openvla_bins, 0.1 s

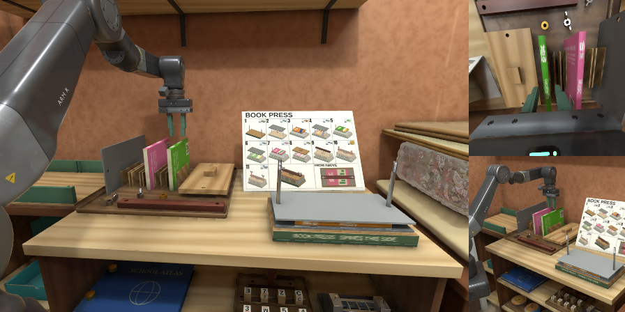R -207 -84 855, 0 97 24, -100 -2 8, 32. Base. Camera 1118, 0 -97 -24

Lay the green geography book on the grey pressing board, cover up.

128 137 130 128 128 128 75 128 128 128
